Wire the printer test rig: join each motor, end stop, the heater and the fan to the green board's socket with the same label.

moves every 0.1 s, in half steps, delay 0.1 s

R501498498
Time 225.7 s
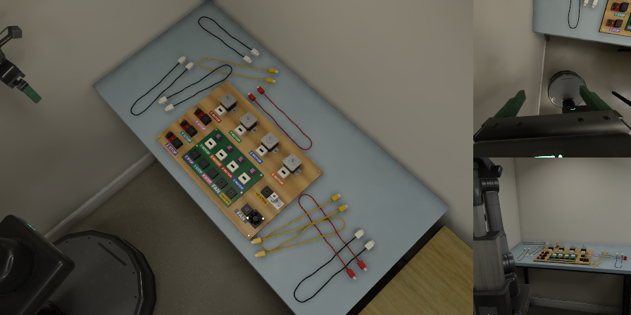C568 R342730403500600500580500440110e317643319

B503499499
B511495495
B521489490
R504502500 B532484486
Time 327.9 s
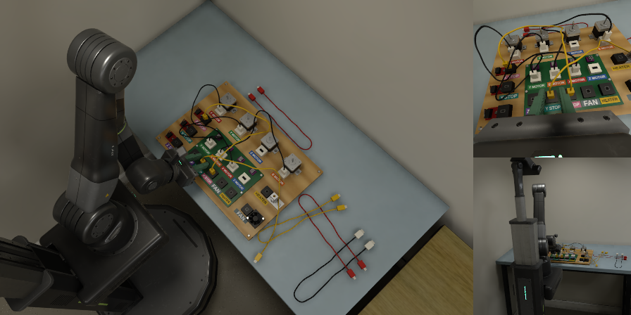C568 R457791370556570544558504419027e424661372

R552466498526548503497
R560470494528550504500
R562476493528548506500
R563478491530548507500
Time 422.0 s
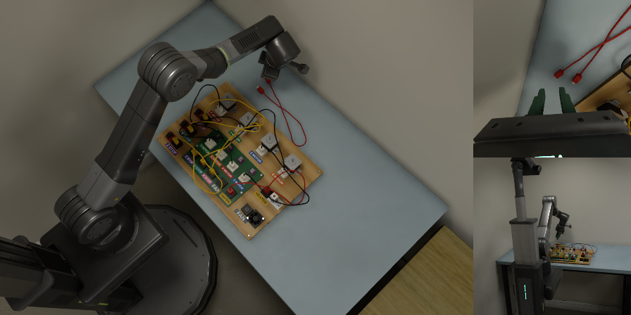C568 R509788447482590539462530412028e452687381

R500504494512540532500
R499510496512540532500
R501514496511540534500
R501518496510540536500
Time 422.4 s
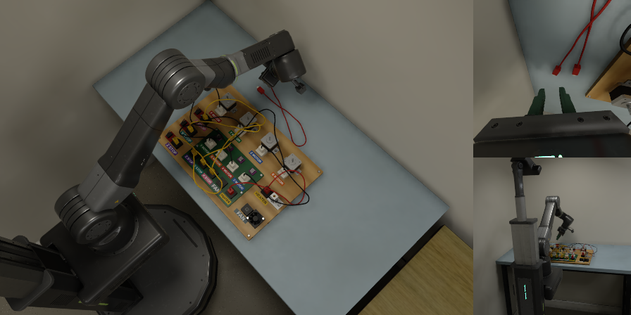C568 R509789446476581554431525432028e457688376

R499522497508538535500
R498522499508532531500
R497522501506524525500
R500522500503514516500
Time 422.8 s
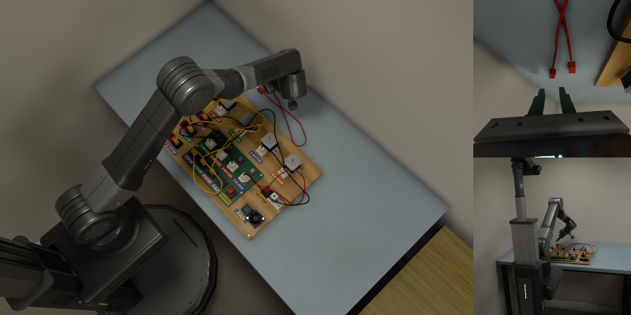C568 R510794446473570566411508455028e462691374

R498522499501508509500
R498514499
hold
hold
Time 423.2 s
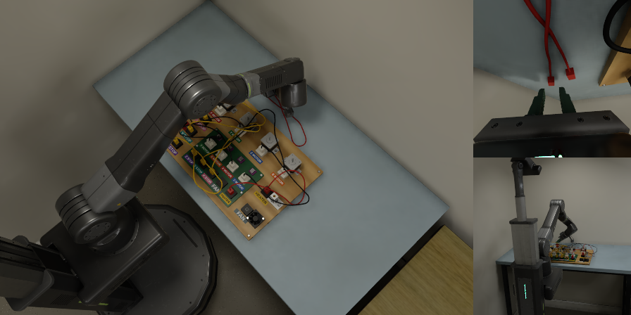C568 R510798446472567569407500462028e464695374

hold
R497514503500502500500
R495528507
R495528507
R497518503
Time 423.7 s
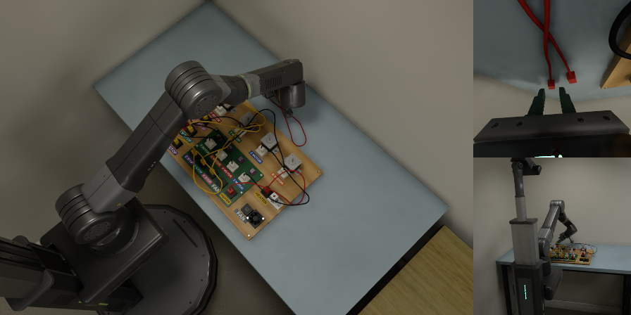C568 R509801447473567569407500463028e465697375

R497508501
hold
R498498499
R498498499500502500472
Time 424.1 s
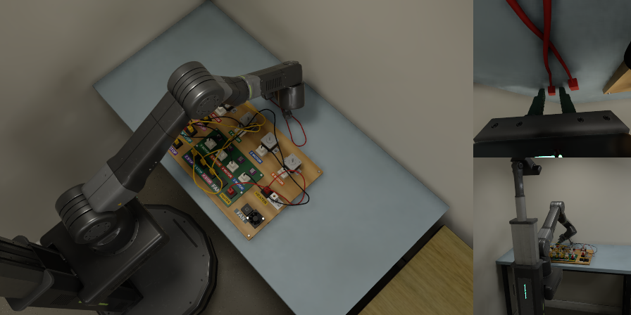C568 R509804448473567569407500463028e465699376

hold
hold
hold
hold
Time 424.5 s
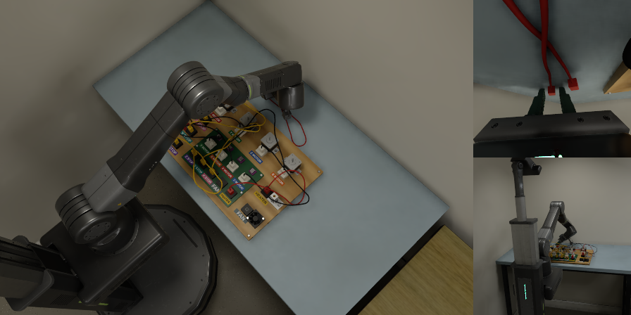C568 R509804448473567569407500464028e465698376

hold
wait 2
R505480493499500496500
R510464484500500489500
R518458475498498476500
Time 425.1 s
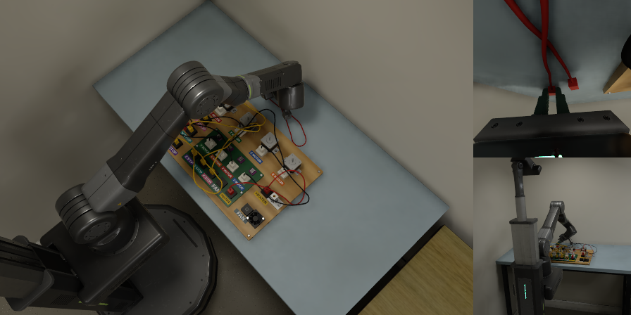C568 R510803447474567569407501464013e465697375

R523462466492496463500
R531458452487494453500
R533452440485494448500
R531452426484492445500
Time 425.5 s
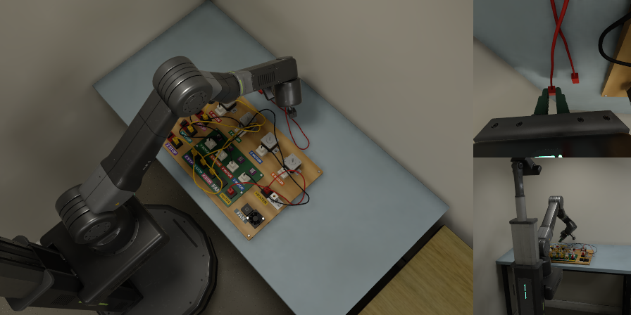C568 R515794440490575565411523460013e459685371

R526454416483490447500
R517456408481488448500
R508458403478488449500
R497462399475486451500
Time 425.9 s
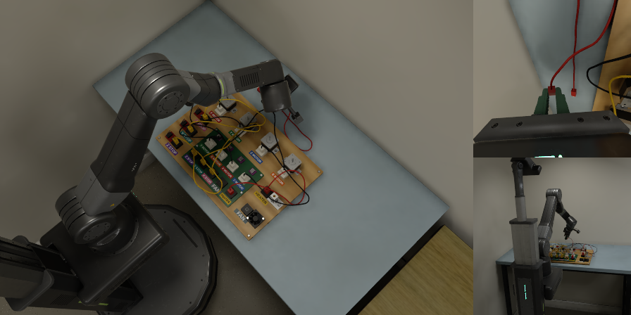C568 R521784422517581556429550450013e449671362

R485466396472482454500
R469472397470480455500
R458480399469478457500
R446486404469474461500
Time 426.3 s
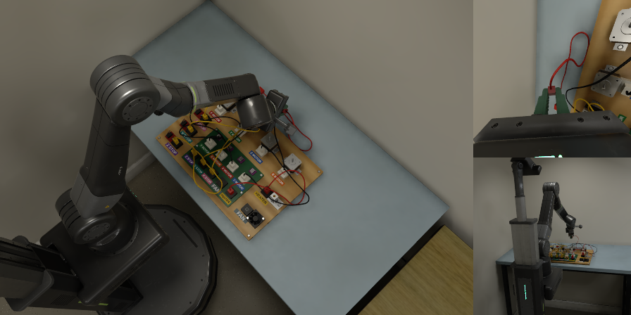C568 R518777400540580544457559432013e437659353

R439494405468470465500
R431500409467468467500
R425508415467466469500
R418514421468464471500
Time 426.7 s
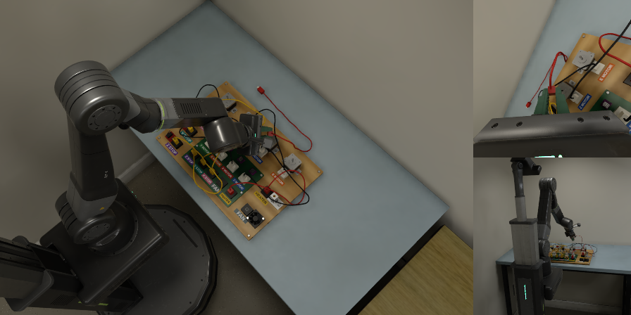C568 R506775380553576537490548413013e426651346

R416522427469462474500
R418528434470460478500
R419532441471458481500
R422540450473454481500
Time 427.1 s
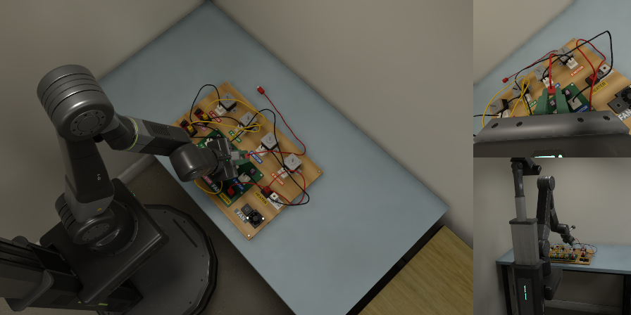C568 R488779365558574535524526406013e422649343

R428544459474454484500
R445542471481458487500
R461536479487466489500
R474532489493478495500
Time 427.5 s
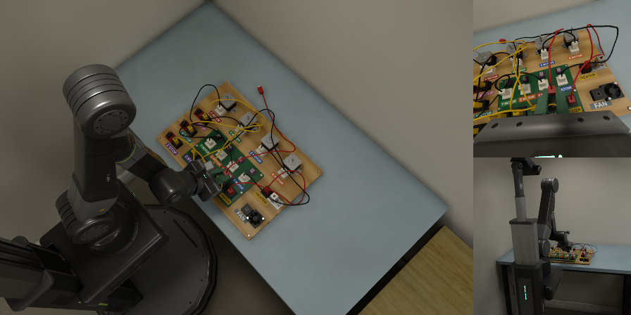C568 R473788355554573541556504417013e433654346

R485526495496490501500
R492514497497496501500
hold
hold
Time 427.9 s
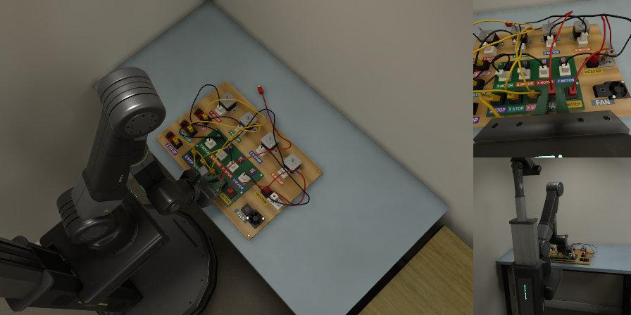C568 R469793354551574543565500424013e443660348

hold
hold
hold
R500500500
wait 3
R507496505
